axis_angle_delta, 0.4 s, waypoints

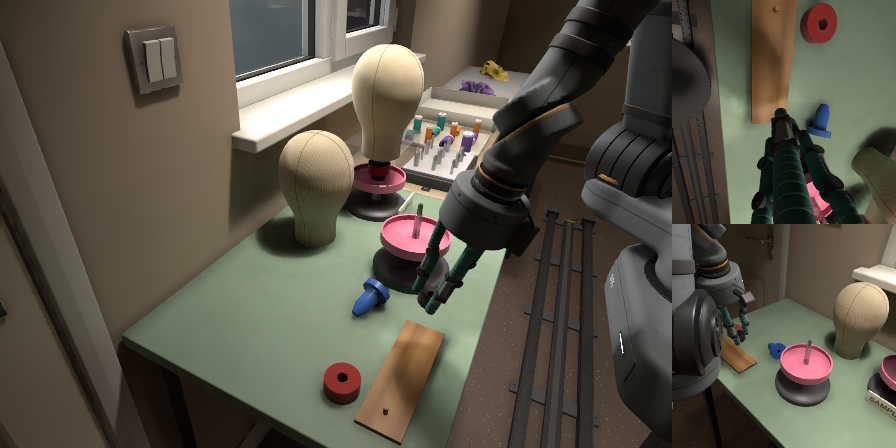R 392 59 115, 24 1 -97, 69 70 18, 34. Camera 335 567 546, 34 -77 -54, -90 -43 4

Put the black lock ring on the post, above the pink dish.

position: 5.2 -12.8 6.5; rotation: -0.04 1.00 0.04 10.5; gripper: 2.8
